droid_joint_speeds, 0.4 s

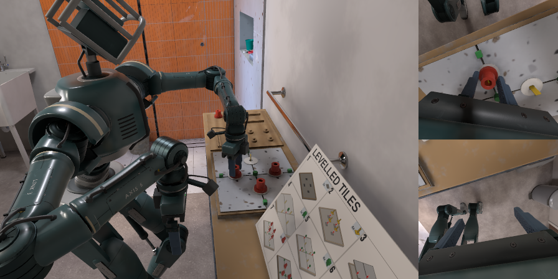R joints 64 75 -59 134 90 -99 48, 319 -286 128, -1 0 -100, 16 -99 0, 110. L joints 86 32 -97 105 85 -82 -128, 426 94 52, 0 0 -100, 37 93 0, 40. Torso joints 367. Base. Camera 494 -786 635, -16 87 -46, 99 15 -5

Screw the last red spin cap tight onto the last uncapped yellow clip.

[0.00, 0.00, 0.00, 0.00, 0.00, 0.00, 0.00, 0.00, 0.10, 0.03, 0.08, 0.05, 0.11, -0.11, 0.00, 0.56, 0.000, 0.000, 0.000, 0.000]
